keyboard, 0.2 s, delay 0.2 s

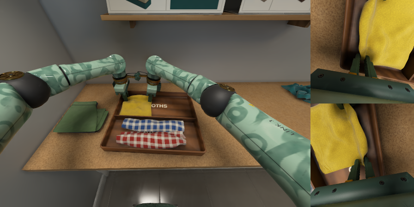R -31 418 447, -15 99 4, 5 -3 100, 14. L -172 417 451, 0 100 4, -4 4 -100, 14. Base. Head 0 46. Camera 1266, 0 72 70, 100 0 0

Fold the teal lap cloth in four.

R> d1 r2 w10 i3 L> r3 w11 i3
